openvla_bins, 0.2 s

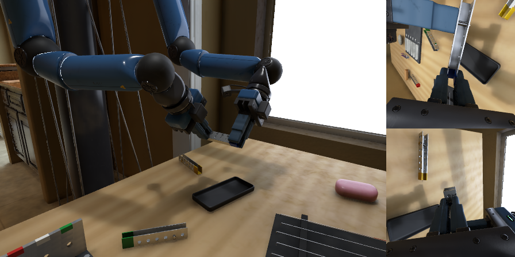R 28 9 629, 45 52 72, 44 -83 33, 9. L 107 28 593, -45 83 -32, 45 52 72, 15. Base. Camera 332, 0 -96 -29

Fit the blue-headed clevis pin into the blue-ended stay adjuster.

127 126 126 128 128 128 1 128 128 128 128 128 128 0 128 128 128
